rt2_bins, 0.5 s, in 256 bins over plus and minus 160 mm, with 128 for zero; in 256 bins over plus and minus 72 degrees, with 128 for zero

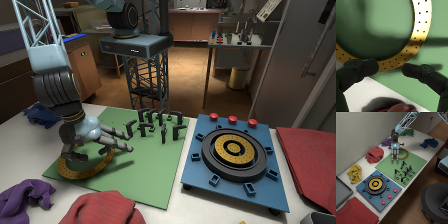R 689 324 64, -3 1 -100, -76 65 3, 35, tips 0 -33 161, 30 124 158, 0 25 157, -30 123 158. Camera 889 744 533, -70 -39 -60, -47 88 -3

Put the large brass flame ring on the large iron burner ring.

0 167 56 110 128 128 137 189 128 125 124 128 133 124 128 140 134 128 132 124
